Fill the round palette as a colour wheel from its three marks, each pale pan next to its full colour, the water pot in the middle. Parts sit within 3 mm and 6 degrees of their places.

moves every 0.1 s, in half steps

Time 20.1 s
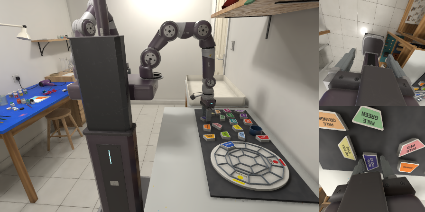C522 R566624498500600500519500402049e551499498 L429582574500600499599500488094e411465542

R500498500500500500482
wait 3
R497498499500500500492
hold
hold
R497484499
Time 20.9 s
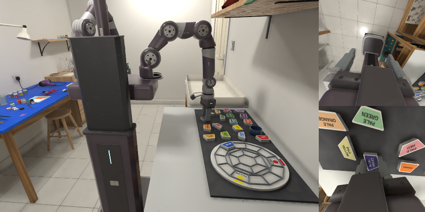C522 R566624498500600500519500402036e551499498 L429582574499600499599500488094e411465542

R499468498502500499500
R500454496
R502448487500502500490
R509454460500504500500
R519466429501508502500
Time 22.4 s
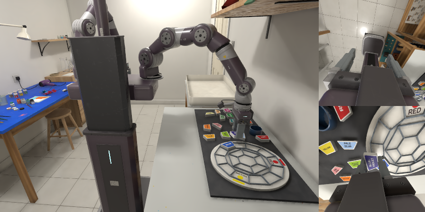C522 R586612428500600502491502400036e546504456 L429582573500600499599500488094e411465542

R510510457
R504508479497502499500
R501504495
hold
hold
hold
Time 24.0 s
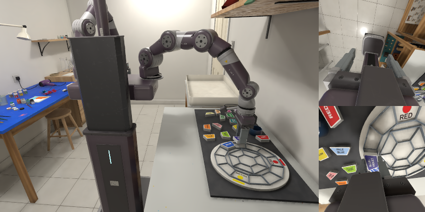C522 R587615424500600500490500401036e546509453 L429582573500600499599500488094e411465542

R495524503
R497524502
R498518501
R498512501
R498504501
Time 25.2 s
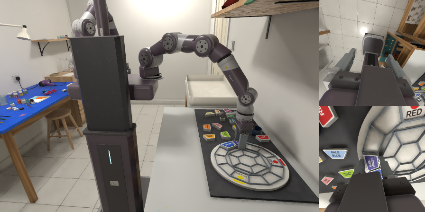C522 R587621424500600500490500401046e547514453 L429582573499600499599500488094e411465542

R498474501499502498500
R500464504
R504460514500508500500
R517464537500524500500
R529472562498540501503
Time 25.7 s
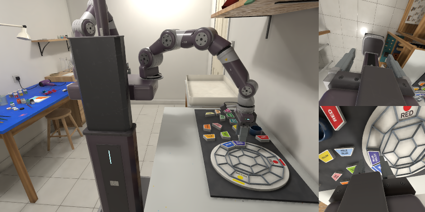C522 R588614427501600500484500401046e547507456 L429582573499600499599500488094e411465542

R540482588499556503500
R547490607501568502500
R552494616500572500500
R553498615500572500500
R553498615502574499500
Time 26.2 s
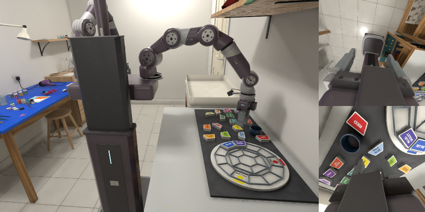C522 R602610456499600499427499432049e555505473 L429582574499600499599500488094e411465542

R553498615501576497500
R553498615499574498500
R552500613500574500500
R552504609502572499500
R548508602502566499500
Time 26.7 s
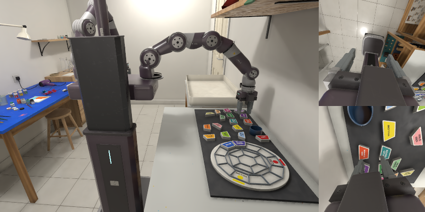C522 R617611488499600499400499496049e562513492 L429582574499600499599500488094e411465542

R539512582501554497500
R528518560501540497500
R517518537502524499500
R507514517502512499500
R503508505
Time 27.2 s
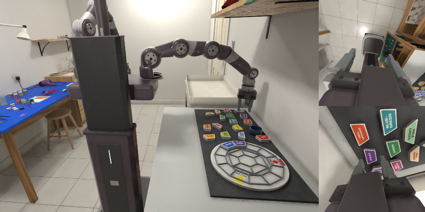C522 R624615502499600499404499528049e564524500 L429582574499600499599500488094e411465542

hold
hold
R496498498
hold
hold
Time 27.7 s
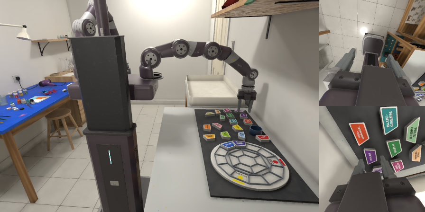C522 R624616503499600500404500529049e564524500 L429582574499600499599500488094e411465542

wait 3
R498498497
hold
hold
R497496499
hold
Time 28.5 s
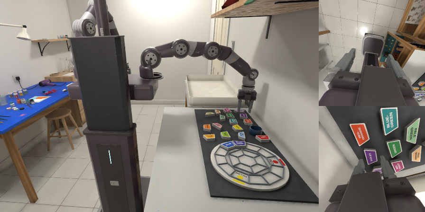C522 R624616502499600500404500529049e564524500 L429582574499600499599500488094e411465542

R497504499
R498516497
R499524494499500498500
R498530497
R497526499
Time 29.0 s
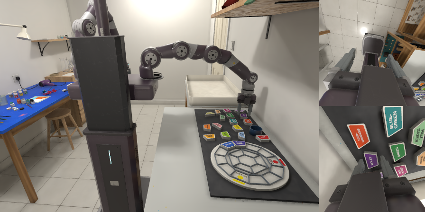C522 R624622502500600499404500529049e565529500 L429582574499600499599500488094e411465542

R497516499
hold
R497500499
R497498499500500500482
hold
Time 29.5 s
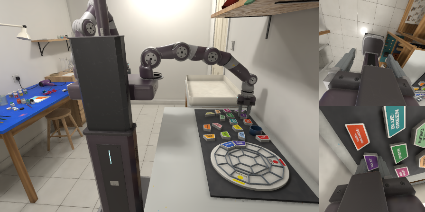C522 R624624502500600499404500529036e565531500 L429582574499600499599500488094e411465542

hold
hold
R497498499502500499492
hold
hold
R497484499
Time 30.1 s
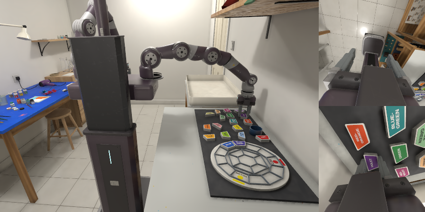C522 R624624502500600500404500529036e565531500 L429582574499600499599500488094e411465542

R497468499498500501500
R497456495498498501500
R494450485500494500490
R487456461500484500500
R478466434501472502500
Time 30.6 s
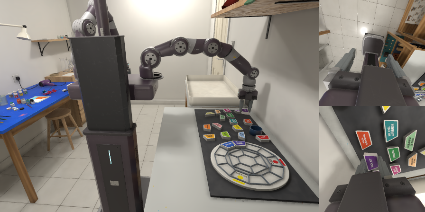C522 R623613498500600499403501523036e564520498 L429582574499600499599500488094e411465542

R469478407501462502500
R464486387500454500500
R462492379500448500500
R462496379500448500500
R461498377500448500500
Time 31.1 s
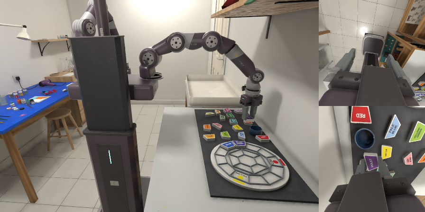C522 R614610468501600500402501479036e560512480 L429582574499600499599500488094e411465542

R459498378498448501500
R463498381498448501500
R464498380500448500500
R465502384500452500500
R467504392499454498500
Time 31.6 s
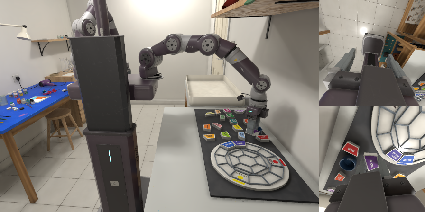C522 R604611435500600501423500436036e553514461 L429582573500600499599500488094e411465542

R472508412497462499500
R478510434497472499500
R487510461497482499500
R494508485500492500500
R498504497
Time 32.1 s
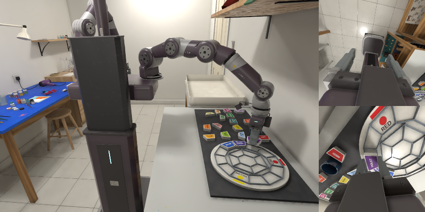C522 R599614419500600500441500419036e550520453 L429582573500600499599500488094e411465542

hold
hold
hold
hold
R498498504
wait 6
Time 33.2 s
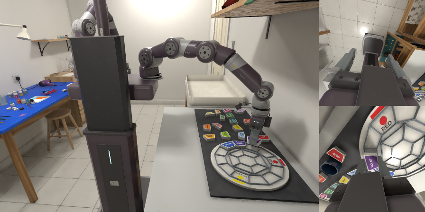C522 R599614419500600500441500419036e550520453 L429582573499600499599500488094e411465542

R499508503497498499500
R499518503
R499522503
R498522501
R498516501
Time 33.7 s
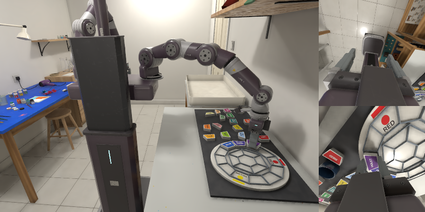C522 R599619420500600499441499419036e551524453 L429582573499600499599500488094e411465542

R498510501
R498504501
R498502501500500500510
R498500501
hold
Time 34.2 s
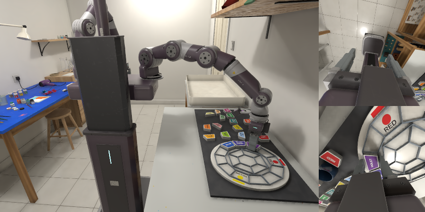C522 R599621420500600499441500419046e551526453 L429582573499600499599500488094e411465542

hold
hold
hold
R498486501
R499474503503500501500
R499466505503496501500
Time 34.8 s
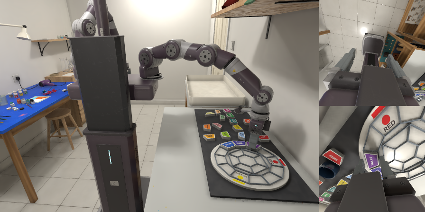C522 R599618420500600500442500419046e551524453 L429582573499600499599500488094e411465542

R503462512500488500500
R510466536500468500500
R520472562500446500503
R528482588500424500500
R535488603500408500500
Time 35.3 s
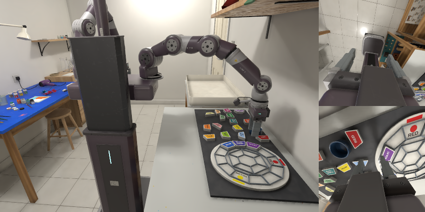C522 R605611435500600500487500401049e553515460 L429582573499600499599500488094e411465542

R537494611502400499500
R538498612502398499500
R535498612502400499500
R535498612502400499500
R536502609502402499500
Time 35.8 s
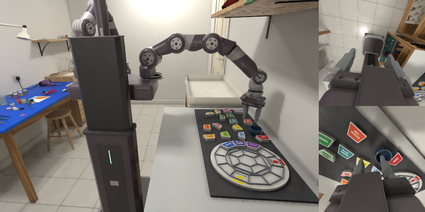C522 R616611466500600500575500433049e560514478 L429582574499600499599500488094e411465542

R535508600500408500500
R529512581502424499500
R518518559502446499500
R511518535502468499500
R503514517502484499500
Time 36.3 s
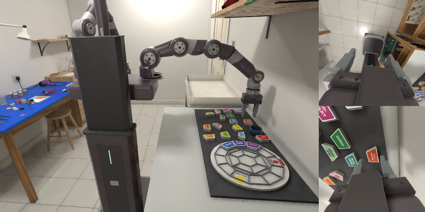C522 R622615484499600500598501482049e563521489 L429582574499600499599500488094e411465542

R500508504
hold
hold
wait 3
R496498498
hold
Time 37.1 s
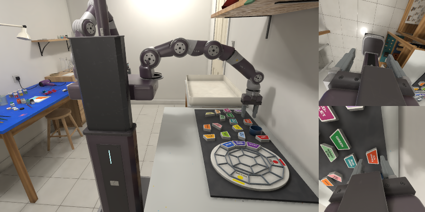C522 R622616484500600500599500483049e564522489 L429582574499600499599500488094e411465542

R496498498
hold
hold
R501508497
R501522495
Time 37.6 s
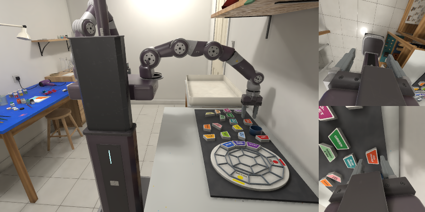C522 R623618483500600500599500483049e564523489 L429582574500600499599500488094e411465542

R500530496498500501500
R501530497
R499520498
R497508499
hold
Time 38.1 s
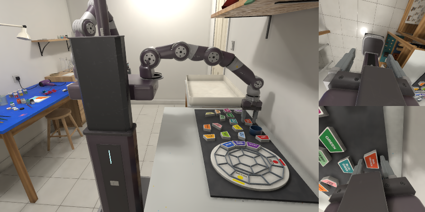C522 R623624483499600500599501483049e564530489 L429582574499600499599500488094e411465542

hold
R498498501
R498498501500500500482
hold
R497498499
hold
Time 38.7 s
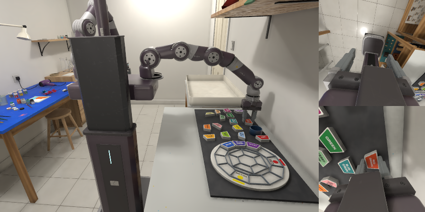C522 R623624483499600499599501483036e564530489 L429582574499600499599500488094e411465542

R497498499502500499492
hold
hold
R497484499
R497468499499500498500
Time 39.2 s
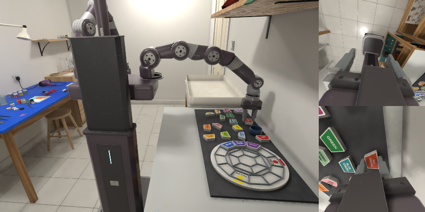C522 R623622483500600500599500483036e564529489 L429582574499600499599501488094e411465542

R497456495
R495450487500502500490
R489456465500510500500
R482466441498516501500
R475480417499522503500
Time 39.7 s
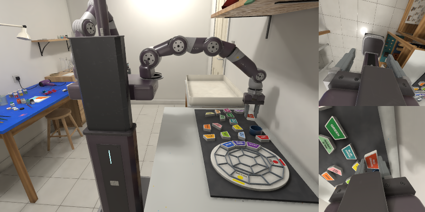C522 R620611473500600499597500474036e562518485 L429582574499600499599500488094e411465542

R471488399501526502500
R469492391500528500500
R469496391500528500500
R469500395498526501500
R471502403497526499500
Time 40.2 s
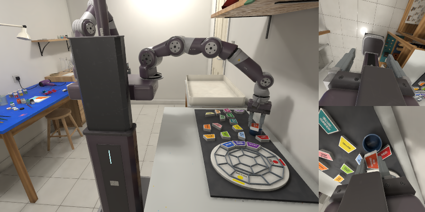C522 R612611444500600500587500450036e558518468 L429582573500600499599500488094e411465542

R478502423497522499500
R482502441500516500500
R489502465500508500500
R494502485500504500500
R498500497
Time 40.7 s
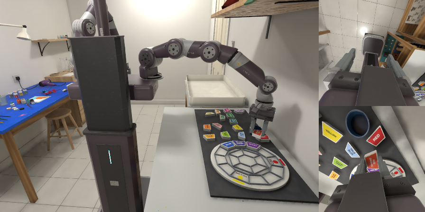C522 R609612432500600500581500441036e555521460 L429582573499600499599500488094e411465542

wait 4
R498498504
hold
hold
R498498501
hold
hold
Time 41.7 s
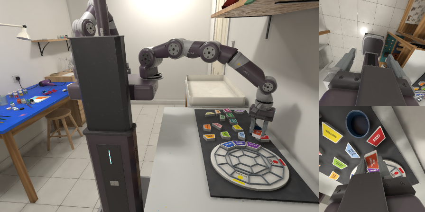C522 R609612432500600500581500441036e555521460 L429582573499600499599500488094e411465542

B497500500
B487500500
B473500500
R496498493500500500500 B460499501
B450499501
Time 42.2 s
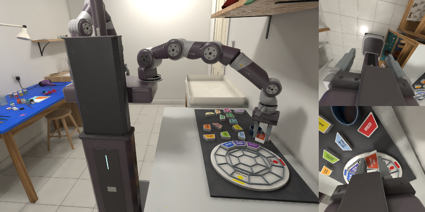C522 R608612420500600499581500441036e554521450 L427582560499600499599500488094e410465531

B444499501
B443499501
B445499500
B452499500
B460499501
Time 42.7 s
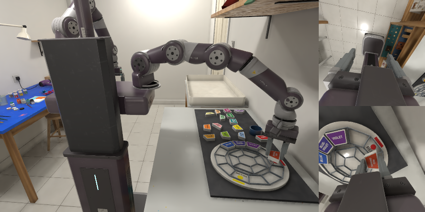C522 R605612392500600500581500441036e552521420 L425582532500600500599500488094e407465502

B473499501
B487500500
hold
hold
hold
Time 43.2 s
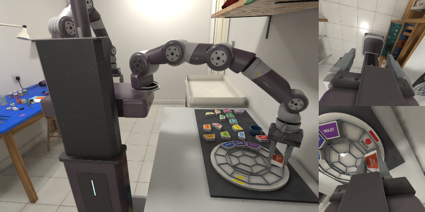C522 R605612386500600499581500441036e551521413 L424582526500600499599500489094e407465495

hold
hold
hold
R498498501
hold
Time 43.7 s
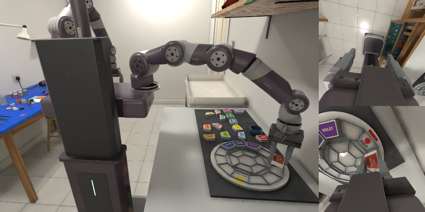C522 R605612385500600500581500441036e551521413 L424582525499600499599500489094e406465494

hold
hold
hold
hold
R498502497
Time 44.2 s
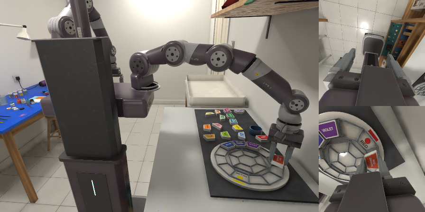C522 R605612385500600500581500441036e551521413 L424582525499600499599500489094e406465494

R499508494
R499516494
R499520494
R498522497502500499500
R500520500
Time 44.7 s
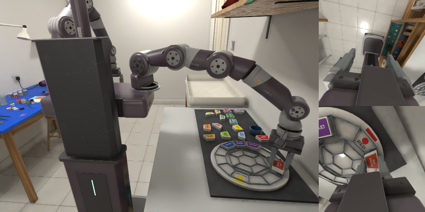C522 R605618383500600500581501441036e551527412 L424582525499600499599500489094e406465494

R498518501
R498512501499500498500
R498506501
R497504502500500500510
hold
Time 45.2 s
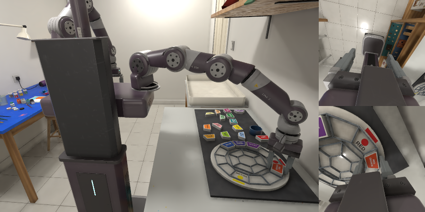C522 R605621383500600500581500441045e551530412 L424582525500600499599500489094e406465494

hold
hold
hold
hold
R498486501
R498476501
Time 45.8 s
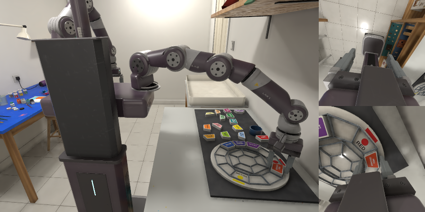C522 R605620383500600500581500441046e551529412 L424582525499600499599500489094e406465494

R500466504499502498500
R501462513499506498497
R511464538499520498500
R519474568501532497500
R529482597501544497500
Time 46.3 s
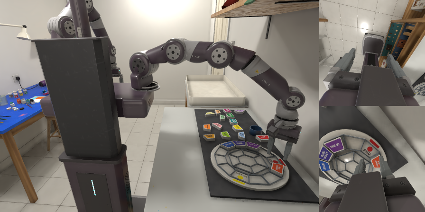C522 R608612392502600500572498430043e552519417 L424582525499600499599500489094e406465494

R534490614501554495500
R538494621503560494500
R537496622503560494500
R536500618503558494500
R534506610505554493500
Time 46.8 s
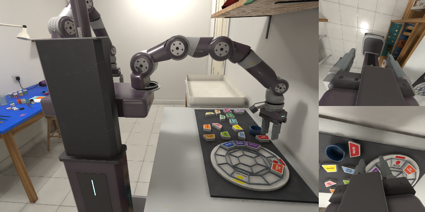C522 R619611427508600499520497402043e557516435 L424582526499600499599500488094e406465494

R529510590506544494500
R521512567504532495500
R511512538502518496500
R504510519503508498500
R500506504502504499500
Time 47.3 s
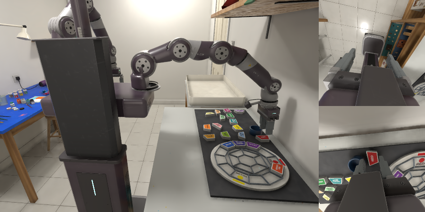C522 R624614440510599499499499400043e559520444 L424582526499600499599500488094e406465494

hold
hold
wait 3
R498496497
hold
hold
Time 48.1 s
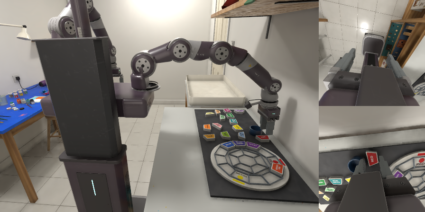C522 R624614440511599499498499400043e559521444 L424582526499600499599500489094e406465494

hold
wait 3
R500504496
R500510493502500499500
R499514494
R498518497
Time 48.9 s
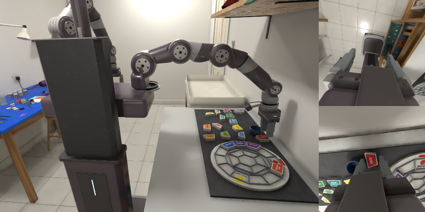C522 R624617439511599500498500400043e559523443 L424582526499600499599500489094e406465494

R498518501
R498516504
R498512504
R497512502
R497512499
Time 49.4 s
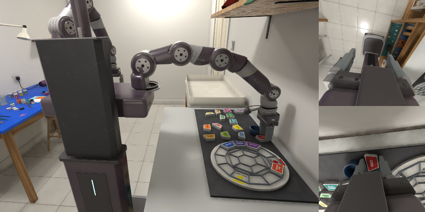C522 R624622440511599500498500400043e559527444 L424582526499600499599500489094e406465494

R497510499
R497506499
R497502499
hold
R497498499500500500488
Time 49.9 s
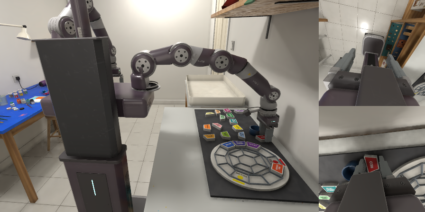C522 R624623439511599500498500400043e559529444 L424582526499600499599500489094e406465494

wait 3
R498498501500500500492
hold
hold
R497498499
hold
R497496499
R497484499
R497470499
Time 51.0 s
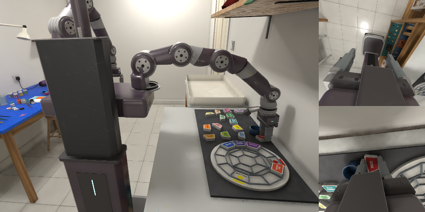C522 R624622440511599500498500400036e559528444 L424582526499600499599500489094e406465494

R496458498500502500500
R495450491500508500490
R489456474501526502500
R484466456502546503500
R480478438502564503500
